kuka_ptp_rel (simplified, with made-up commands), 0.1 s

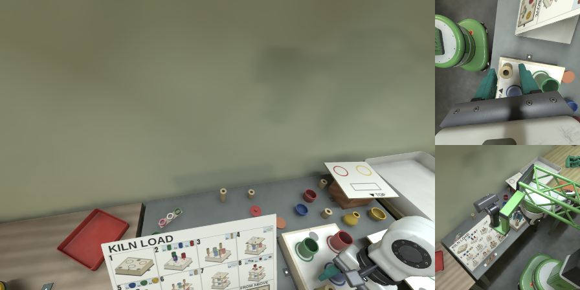R joints 116 73 -123 122 -102 72 -90, 489 -139 928, -5 33 -94, 98 18 1, 46. Torso joints 554. Base. Camera 522 168 1483, 71 -23 -67, -31 -95 0

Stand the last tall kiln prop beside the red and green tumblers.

PTP_REL {A1 -3.50, A2 -0.20, A3 2.18, A4 -0.42, A5 -0.07, A6 0.84, A7 1.51}
